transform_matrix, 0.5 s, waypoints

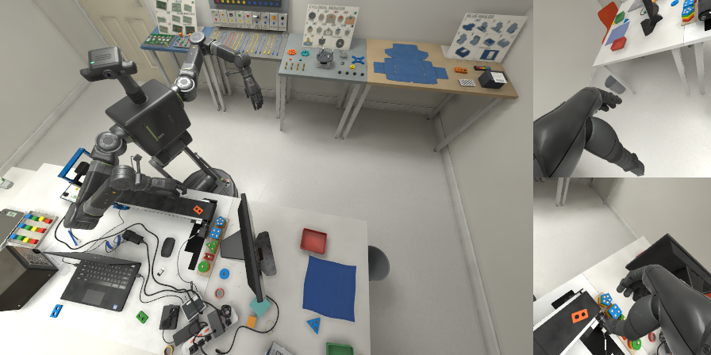R 359 -198 345, 0 0 -100, 71 71 0, 44, tips 15 17 124, 23 77 125, 6 77 125, -10 40 66, -21 39 60. L 243 477 299, 1 0 -100, -91 42 -1, 96, tips 15 12 123, 21 -106 124, 4 -106 125, -13 -107 122, -28 -104 102. Base. Camera 928 -228 1163, -31 35 -88, 80 61 -3
right matrix: -0.706 0.708 0.000 0.359 0.708 0.706 -0.005 -0.198 -0.003 -0.003 -1.000 0.345; gripper: 0.044; thumb: 0.015 0.017 0.124; index: 0.023 0.077 0.125; middle: 0.006 0.077 0.125; ring: -0.010 0.040 0.066; little: -0.021 0.039 0.060
left matrix: -0.421 -0.907 0.010 0.243 -0.907 0.421 -0.004 0.477 0.000 -0.011 -1.000 0.299; gripper: 0.096; thumb: 0.015 0.012 0.123; index: 0.021 -0.106 0.124; middle: 0.004 -0.106 0.125; ring: -0.013 -0.107 0.122; little: -0.028 -0.104 0.102
base: 0.000 0.000 0.000

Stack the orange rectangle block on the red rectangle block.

right matrix: -0.714 0.700 -0.003 0.365 0.700 0.714 0.002 -0.205 0.003 0.000 -1.000 0.342; thumb: 0.015 0.018 0.124; middle: 0.006 0.076 0.125
left matrix: -0.421 -0.907 0.004 0.248 -0.907 0.421 0.002 0.470 -0.003 -0.003 -1.000 0.301
base: -0.016 0.019 -0.006
